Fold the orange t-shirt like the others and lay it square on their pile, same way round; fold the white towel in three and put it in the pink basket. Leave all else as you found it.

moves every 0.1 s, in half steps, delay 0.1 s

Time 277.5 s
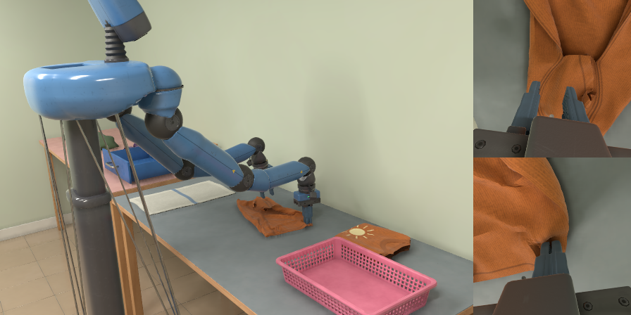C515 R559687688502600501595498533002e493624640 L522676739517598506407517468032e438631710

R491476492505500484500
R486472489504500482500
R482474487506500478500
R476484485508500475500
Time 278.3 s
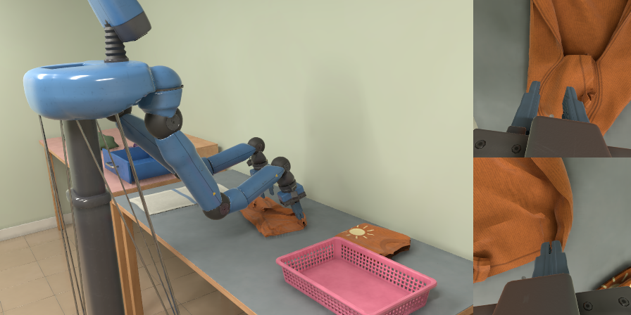C515 R549681683536593512588462530002e469644625 L522676739517598505407517468032e438631710

R471510487508500479500
R476516490507500485500
R482518491505500489500
R487516494504500490500
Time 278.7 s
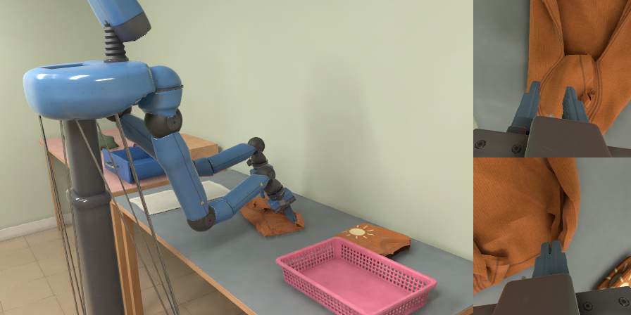C515 R544684680547587517582450528002e459649617 L522676739517598506407517468032e438631710

R490512496501500494500
R496506500
hold
hold
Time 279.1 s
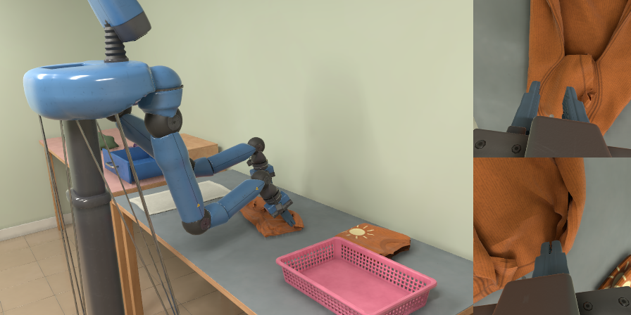C515 R543685680549585517581448528002e457650616 L522676739517598506407517468032e438631710

hold
L508498495498500499500
L517498492499500497497
L525498490498500496500
L532498487496500495500
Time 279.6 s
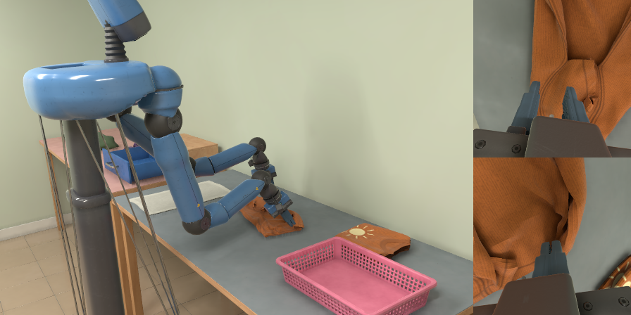C515 R543685680549585517581448528002e457650616 L525676737518598504407518468032e440629710

L538498484495502492500
L542498481495502492493
L547496477494500491500
L549496474495500490495
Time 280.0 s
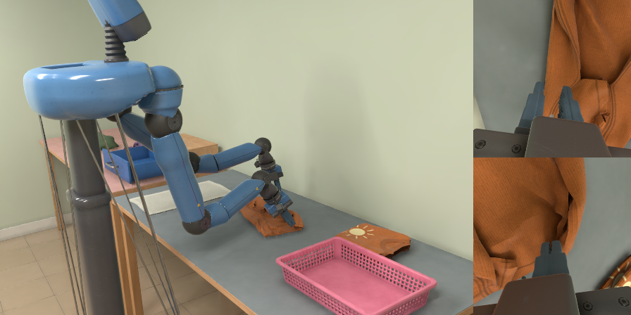C515 R543685680549585517581448528002e457650616 L535675733523597500408522468022e445624710

L551498470493502489500
L550498468491502488496
L546498467491500488500
L541500467492500490500
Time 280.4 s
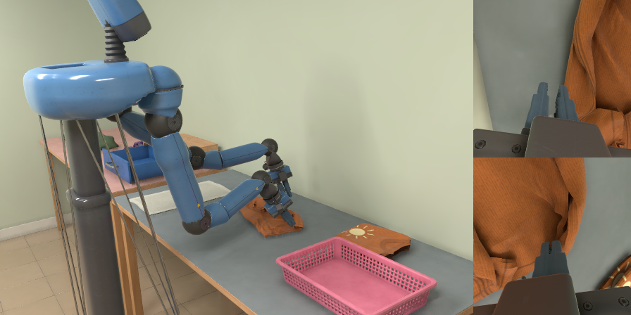C515 R543685680549585517581448528002e457650616 L546675726531595494410528467013e450619709

L538504465492502490500
L533510462492502490497
L528518461490500489500
L525520464489500491500
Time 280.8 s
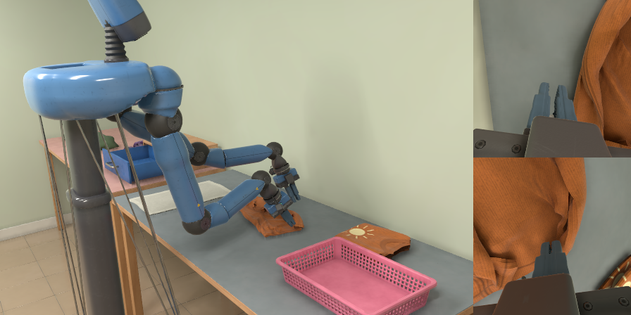C515 R543685680549585517581448528002e457650616 L553678718538592488412532466010e453615707

L518520471491502492500
L510520476494502494500
L501524479498500496500
L499520483499500497500
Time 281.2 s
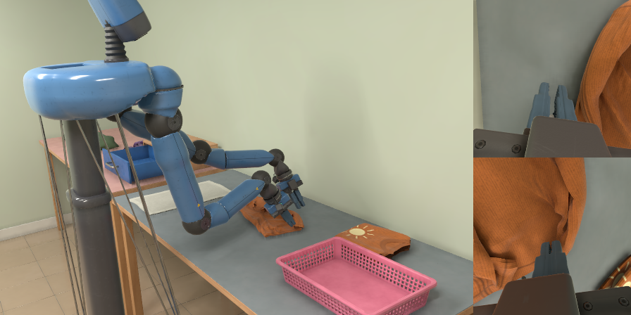C515 R543685680549585517581448528002e457650616 L556682713541589483413534465010e455614707

L492516483
L487510483
L477506484
L469502486
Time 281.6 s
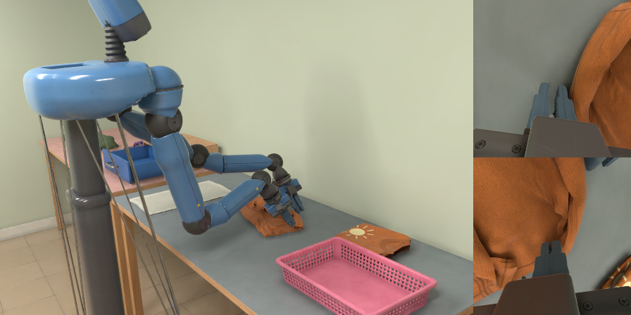C515 R543685680549585517581448528002e457650616 L553685709542589483413535465010e451620704

L463502487
L463500487
L466502486
L471502489
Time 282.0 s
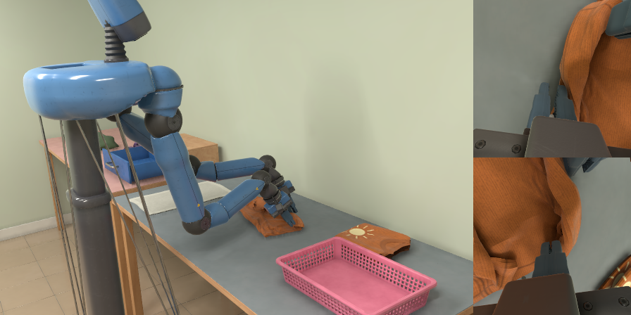C515 R543685680549585517581448528002e457650616 L545686706542589483413535465010e442629702

L476502490
L477502491
L481502493
L485502493
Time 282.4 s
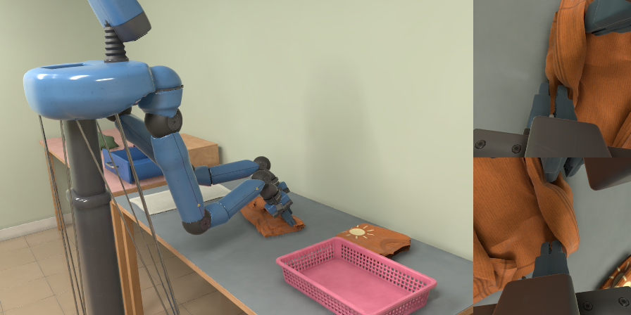C515 R543685680549585517581448528002e457650616 L541686704542589483413535465010e438633701

L489502495
L490500496
hold
hold
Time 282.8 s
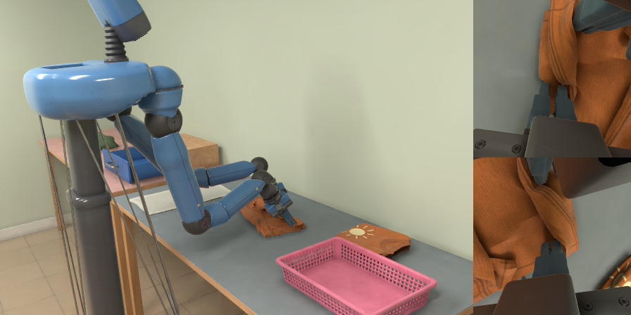C515 R543685680549585517581448528002e457650616 L538686703542589483413535465010e435635700

hold
L500500500
L500498500
R498500499501500498500 L497494501
L494490499
R497500498499502497500 L489492498
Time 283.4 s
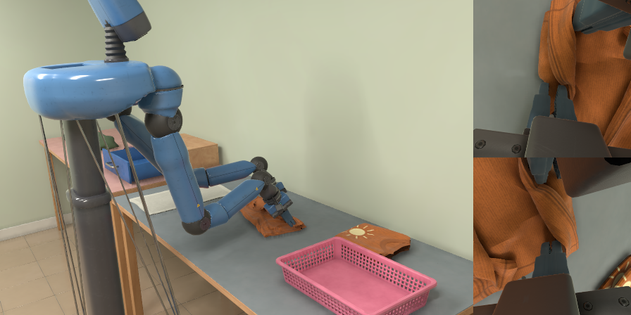C515 R543686680550585517580447528002e456650615 L538685703542589483413534465010e434635700

L488494497497500501500
R496500500 L483498497
R496500500 L480500495500500500500
R497502498 L478500494
